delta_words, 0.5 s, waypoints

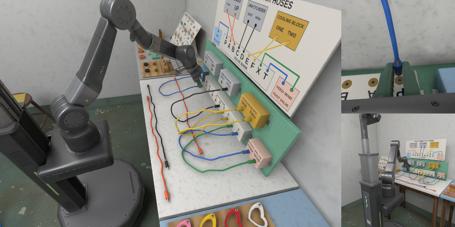R 170 570 867, 43 90 9, -20 0 98, 12. Base. Camera 1439, 0 68 74, 100 0 0

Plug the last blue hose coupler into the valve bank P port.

R right 13 away 3 tipaway 0 close 12 B500500500
